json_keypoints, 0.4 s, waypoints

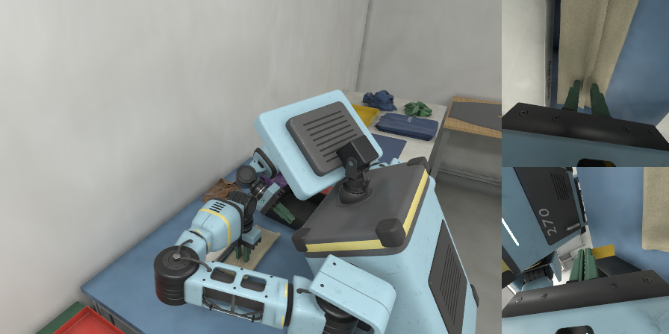R 348 -109 102, -86 1 -50, 50 1 -86, 2. L 425 65 33, 0 1 -100, -100 0 0, 20. Base. Camera -28 707 821, 47 -72 -50, -84 -54 -1
{"right": {"points": [451.4, -109.6, 162.5, 342.3, -108.7, 111.3, 353.2, -108.6, 92.7]}, "left": {"points": [424.9, 64.2, 152.5, 404.6, 65.1, 32.6, 444.6, 65.1, 32.5]}, "base": [0.0, 0.0, 0.000]}

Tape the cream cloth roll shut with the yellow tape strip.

{"right": {"points": [451.3, -109.5, 161.1, 341.7, -108.1, 111.1, 353.0, -108.1, 91.4]}, "left": {"points": [424.7, 64.1, 152.6, 405.8, 65.0, 32.7, 442.8, 64.9, 32.6]}, "base": [-0.1, 0.0, 0.000]}
